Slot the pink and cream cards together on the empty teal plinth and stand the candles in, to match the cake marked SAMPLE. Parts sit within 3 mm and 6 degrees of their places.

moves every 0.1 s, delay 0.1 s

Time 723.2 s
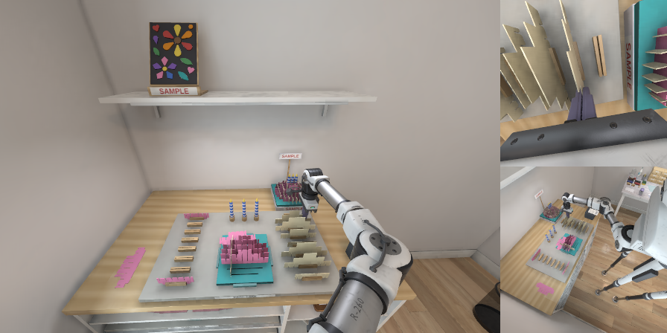C529 R568647394500600501497499600000e570582304

R500503500500503501500
hold
R500503500500501500500
R500503499
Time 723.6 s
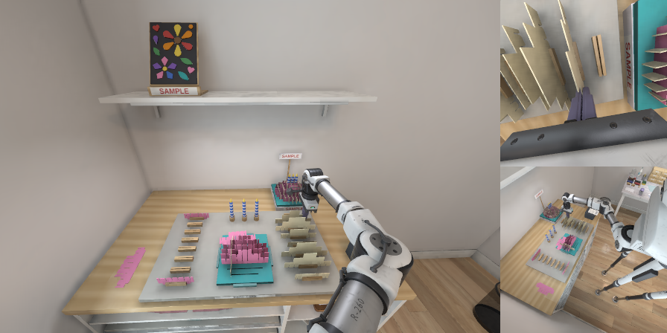C529 R568647394500600501499499600000e570583304

R501503499
R500503498
hold
R500503499
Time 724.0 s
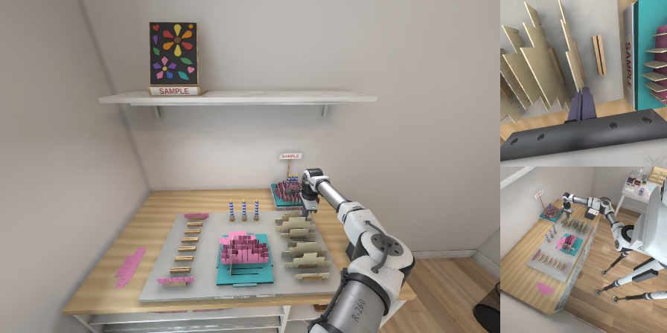C529 R568647394500600501499499600000e571582303

R500504499499500501500
R499503499499498501500
R499504500499497500500
R499503500499499500500
R499503500500502501500
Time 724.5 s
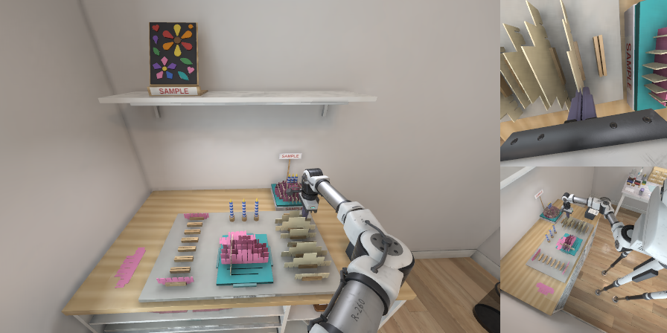C529 R568647394501600501497499600000e571582304

R499503501
R499504501500502501500
R500503502
R500503502500498500500
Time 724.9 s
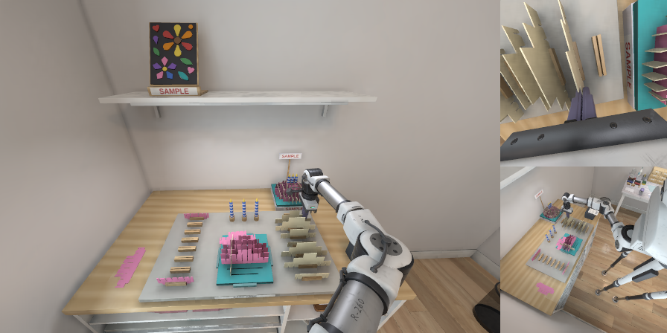C529 R568647394500600501499499600000e571583304

R501504501
R501503501
R502503501500499501500
R502503500
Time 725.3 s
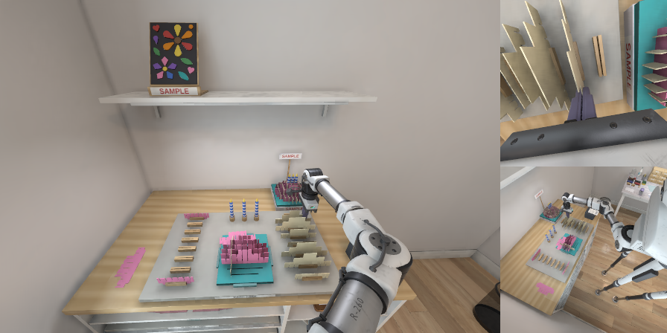C529 R568647394501600501497499600000e570582304

R502503499500502500500
R502504498501504500500
R502503498
R501503498500499500500
